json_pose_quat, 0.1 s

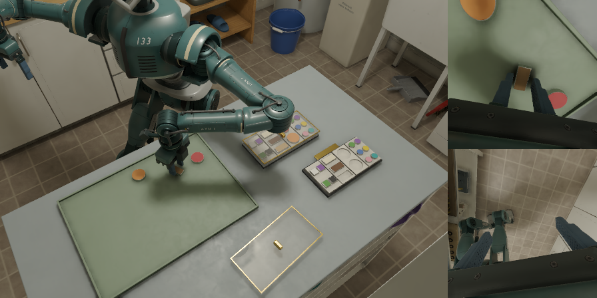R 310 -367 170, 0 0 -100, 0 -100 0, 110. L 321 271 33, 0 0 -100, -100 4 0, 32. Base. Camera 812 702 958, -54 -28 -79, -47 88 0
{"right": {"position": [0.310, -0.367, 0.170], "rotation": [0.000, 1.000, 0.000, 0.000], "gripper": 0.110}, "left": {"position": [0.321, 0.271, 0.033], "rotation": [0.001, -0.693, 0.721, 0.002], "gripper": 0.032}, "base": [0.000, 0.000, 0.000]}

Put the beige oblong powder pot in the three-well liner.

{"left": {"position": [0.321, 0.271, 0.025], "rotation": [0.002, -0.693, 0.721, 0.001]}}
